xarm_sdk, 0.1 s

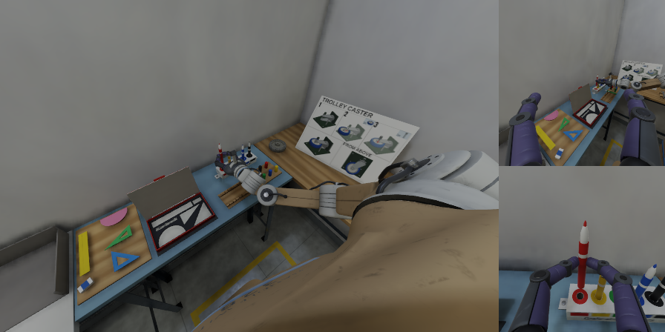R 592 -276 999, 99 0 -16, 0 -100 0, 8, tips 0 -11 146, 0 13 146. L 329 310 1227, 62 -78 -7, -78 -62 8, 126, tips 0 75 146, 0 -74 147. Base. Head -37 46. Camera 78 -47 1499, 56 -42 -72, -60 -80 0
right.set_servo_cartesian([592.2, -276.5, 999.2, 178.9, -80.8, 1.3])
right.set_gripper_position(53)
right.move_thumb(0.0, -11.3, 145.5)
right.move_index(0.0, 13.2, 146.1)
left.set_servo_cartesian([328.5, 310.3, 1226.9, 131.1, -83.8, -2.6])
left.set_gripper_position(850)
left.move_thumb(0.0, 74.6, 146.0)
left.move_index(0.0, -74.1, 146.5)
base.move(0.0, 0.0, 0.0)
head.move(-36.7, 45.9)

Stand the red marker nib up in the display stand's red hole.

right.set_servo_cartesian([593.3, -275.6, 976.9, 177.7, -80.9, 2.2])
right.set_gripper_position(0)
right.move_thumb(0.0, 2.2, 138.9)
right.move_index(0.0, -9.1, 135.0)
left.set_servo_cartesian([328.5, 310.3, 1226.8, 131.8, -83.9, -3.3])
base.move(0.2, 0.0, 0.0)
head.move(-36.7, 45.8)
